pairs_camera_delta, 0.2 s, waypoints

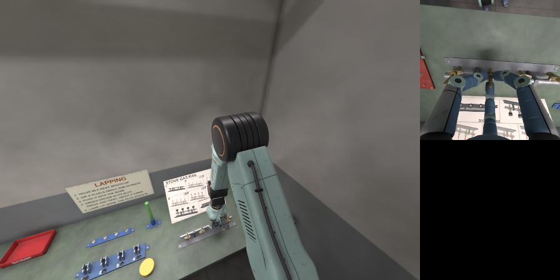R 31 423 713, 0 87 49, -100 -4 7, 12, tips 0 -13 147, 12 7 146, -13 7 147. Base. Camera 800, 0 -87 -49

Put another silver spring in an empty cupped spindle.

position x=+0 y=+0 z=+0 grip=+8 thumb thumb_x=+0 thumb_y=-6 thumb_z=+0 index index_x=+3 index_y=+2 index_z=+0 middle middle_x=-3 middle_y=+1 middle_z=+0 | base forward=-1 left=+0 turn_left=+0.0
